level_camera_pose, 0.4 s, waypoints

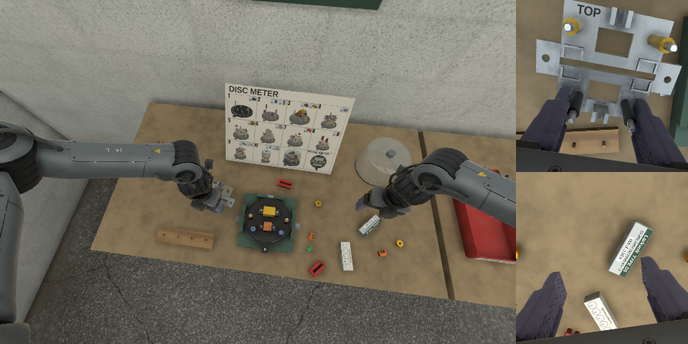R 361 711 186, 0 100 0, 96 0 -27, 77. L -162 749 217, 0 100 0, 93 0 -37, 60. Base. Head 7 66. Camera 836, 0 91 41, 100 0 0
R590678296500600500596500473077 L459687304500600500593500463060 B500500500 E500500

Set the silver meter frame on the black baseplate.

R609685283500600500588500547041 L483673295500600500597500476055
